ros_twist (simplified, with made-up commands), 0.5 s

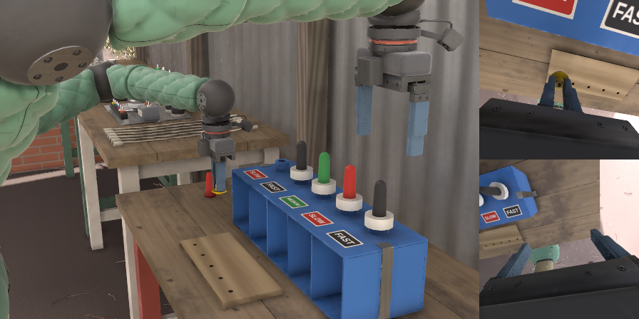R 721 -439 399, 0 0 -100, 0 -100 0, 110. L 663 129 153, 0 0 -100, 0 -100 0, 15. Base. Camera 237 -1101 611, 35 89 -29, 93 -37 -2

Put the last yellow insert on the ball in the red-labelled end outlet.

right_twist: {linear: {x: 0.001, y: 0.000, z: -0.001}, angular: {x: 0.00, y: 0.00, z: 0.00}}
right_gripper: {position: 0.110}
left_twist: {linear: {x: 0.166, y: 0.036, z: 0.093}, angular: {x: 0.00, y: 0.00, z: 0.00}}
left_gripper: {position: 0.000}
cmd_vel: {linear: {x: 0.000, y: 0.000}, angular: {z: 0.000}}
